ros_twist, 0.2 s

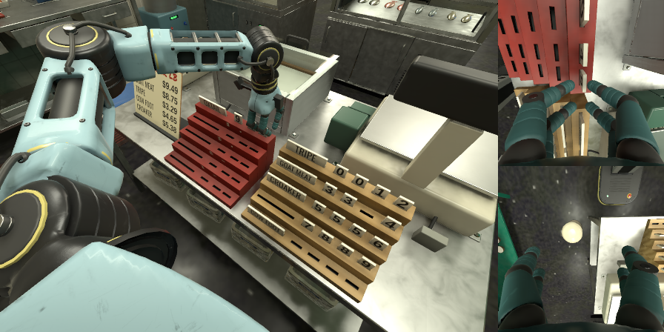R 375 -425 340, 0 0 -100, 0 100 0, 112, tips 19 -66 131, 19 66 131, -19 66 131, -19 -66 131. L 525 320 186, 16 1 -99, 99 1 16, 17, tips 19 16 131, 19 -16 131, -19 -14 131, -19 15 131. Base. Head 39 50. Camera 113 48 600, 50 40 -77, 63 -78 0

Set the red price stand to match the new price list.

right_twist: {linear: {x: 0.000, y: 0.000, z: 0.000}, angular: {x: 0.00, y: 0.00, z: 0.00}}
right_gripper: {position: 0.112}
right_thumb: {thumb_x: 0.000, thumb_y: 0.000, thumb_z: 0.000}
right_index: {index_x: 0.000, index_y: 0.000, index_z: 0.000}
right_middle: {middle_x: 0.000, middle_y: 0.000, middle_z: 0.000}
right_ring: {ring_x: 0.000, ring_y: 0.000, ring_z: 0.000}
left_twist: {linear: {x: -0.066, y: -0.169, z: 0.015}, angular: {x: 0.00, y: -0.04, z: -0.02}}
left_gripper: {position: 0.005}
left_thumb: {thumb_x: 0.000, thumb_y: -0.012, thumb_z: -0.002}
left_index: {index_x: 0.000, index_y: 0.021, index_z: -0.003}
left_middle: {middle_x: 0.000, middle_y: 0.021, middle_z: -0.005}
left_ring: {ring_x: 0.000, ring_y: -0.024, ring_z: -0.005}
cmd_vel: {linear: {x: 0.000, y: 0.000}, angular: {z: 0.00}}
head: {pan: 0.00, tilt: 0.00}
